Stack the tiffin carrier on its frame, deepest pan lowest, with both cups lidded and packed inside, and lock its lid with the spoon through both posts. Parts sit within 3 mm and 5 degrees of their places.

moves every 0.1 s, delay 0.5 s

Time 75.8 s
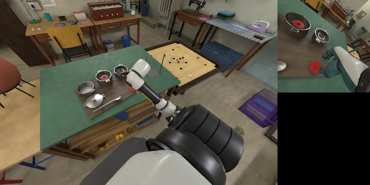C552 R490626372500600500473500596023t515528624i524566625m506566625r490540566l479539560e548620304

R499531499
R499525499
R500516499
R499508499
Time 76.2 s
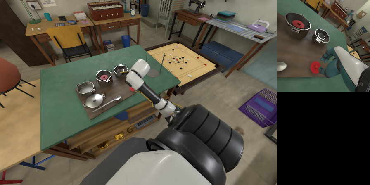C552 R489626372500600500473500596023t515528624i524566625m506566625r490540566l479539560e548620303

hold
R499500499
hold
hold
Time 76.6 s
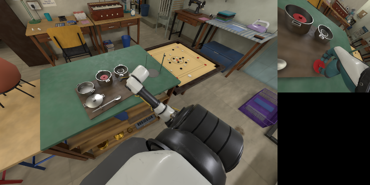C552 R489637372500600500473500596023t515528624i524566625m506566625r490540566l479539560e548623297

Rt500504500i500496500m500496500
hold
Rt500504500i500495500m500496500
Rt500504500i500495500m500496500
Ri500495500m500496500
Rt500504500i500495500m500496500
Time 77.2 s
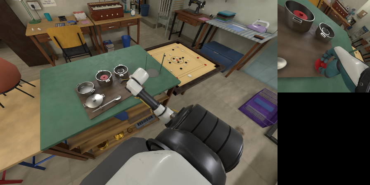C552 R489638372500600500473500596023t515528624i524566625m506566625r490540566l479539560e547624297

Rt500504500i500495500m500495500
Rt499500500i500499500m501500500
Rt500505499i499498499m500498499r500500499l500500499
Rt501510496i499496498m500496497r500500497l501500497
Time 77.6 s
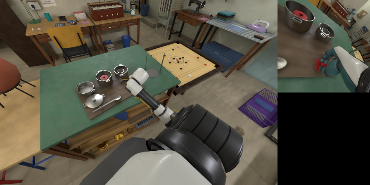C552 R489638372500600500473500596012t515533624i524559625m506560625r490540566l479539560e548624297

Rt501513495i499495497m499494497
Ri499495498r500500497l501500497
Ri499494498r500500497l501500497
Rt501511497m500494498r500500497
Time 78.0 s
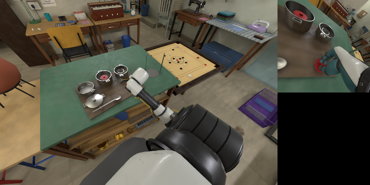C552 R489638372500600500473500596008t515534625i524556626m507558626r490540566l479539560e548624297

Rr500500497l500500498
Rr500500497l500500498
hold
R499497500r500501498l500501498
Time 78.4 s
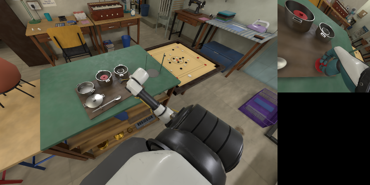C552 R489638372500600500473500596005t516537623i524556625m506558625r490540563l479539556e548624297

R498489502500498500500
R496478505500496500500
R492463512501491500500m500493497r499501499l500501499
R487455518500486500500
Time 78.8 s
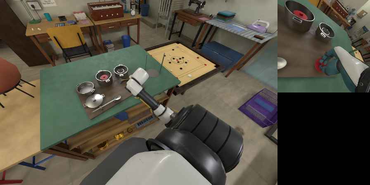C552 R489638372500600500473500596005t516537624i524555625m506558625r490540559l479539553e548624297

R483461524500482500500
R481474527500479500500r500501499l500501499
R480486528500478500500
R480489529500478500500
